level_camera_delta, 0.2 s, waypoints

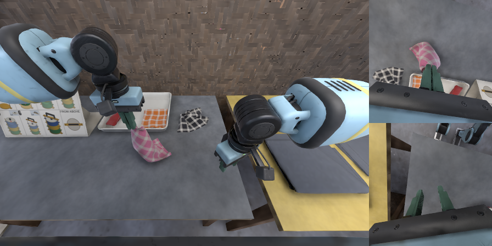R 141 378 181, 0 100 0, -89 0 -45, 34. L -168 282 267, 0 100 0, -100 0 0, 1. Base. Head 0 46. Camera 1307, 0 72 70, 100 0 0

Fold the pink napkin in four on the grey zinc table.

R500500500 L521500494500500500499 B505518499
